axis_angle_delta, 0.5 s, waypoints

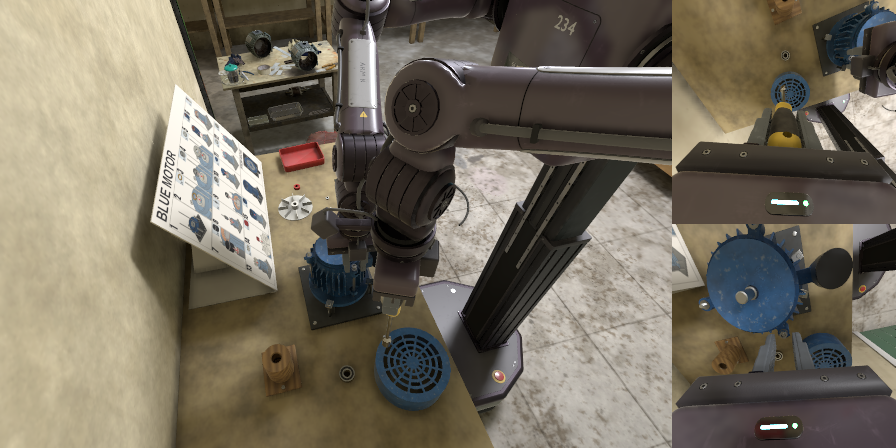R 449 65 203, 0 0 -100, -99 15 0, 22. L 448 246 386, -1 -1 -100, -42 -91 1, 33. Base. Camera 570 475 821, -13 -65 -75, -97 23 -3

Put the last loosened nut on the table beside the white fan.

right position: 0.0 -0.1 -0.3; rotation: 0.44 -0.85 0.30 0.2; gripper: 0.0
left position: 0.0 0.1 0.0; gripper: 0.0
base: 0.0 0.0 0.0
